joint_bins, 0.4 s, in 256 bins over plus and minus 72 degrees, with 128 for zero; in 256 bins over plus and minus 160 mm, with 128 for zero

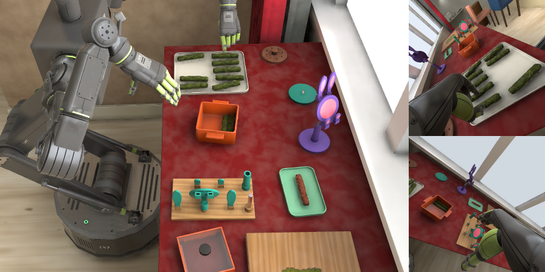R joints 127 75 -67 129 -76 110 -120, 299 -291 321, -1 0 -100, 100 -7 -1, 96, tips 15 -12 123, 21 106 124, 4 106 125, -13 107 122, -28 104 102. L joints 70 55 -64 88 109 -78 -57, 483 240 63, 0 0 -100, -8 100 0, 13, tips 15 -27 124, 15 -67 125, 6 -44 74, -9 -40 66, -21 -39 59. Torso joints 315. Base. Camera 467 -1131 1142, -3 65 -76, 100 4 0

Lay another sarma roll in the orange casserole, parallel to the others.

128 128 128 128 128 128 128 255 128 128 128 128 128 128 128 128 128 128 128 128 128 128 128 123 126 125 125 127 133 122 34 128 128 128 128 128 128 128 128 128 128 128 128 128 128 128 129 128 128 128
